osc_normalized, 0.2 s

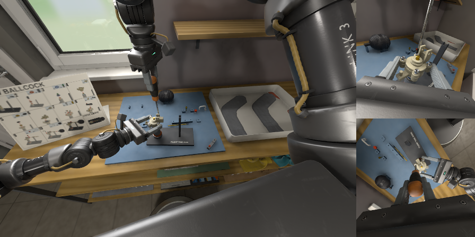R 504 -36 1153, 0 -1 -100, -80 59 0, 28. L 488 -10 966, 46 -86 -22, -88 -47 0, 72. Base. Head -16 50. Camera 125 -22 1397, 62 -18 -76, -28 -96 0

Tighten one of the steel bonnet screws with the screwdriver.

[0.002, -0.001, 0.003, 0.000, 0.006, 0.647, 0.99, 0.000, 0.000, 0.000, 0.000, 0.000, 0.000, -0.13, 0.000, 0.000, 0.000, 0.000, 0.000]
